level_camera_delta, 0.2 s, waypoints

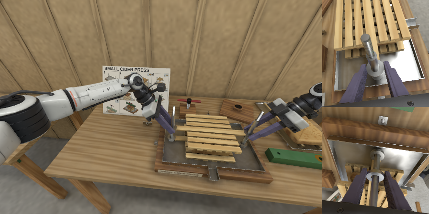R 385 435 373, -57 82 6, -11 0 -99, 40. L 48 432 407, 57 82 -7, -11 0 -99, 40. Base. Head 0 38. Camera 1299, 0 62 79, 100 0 0

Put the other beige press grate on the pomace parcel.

R500515500500500500461 L500516500500500501490 B500500500
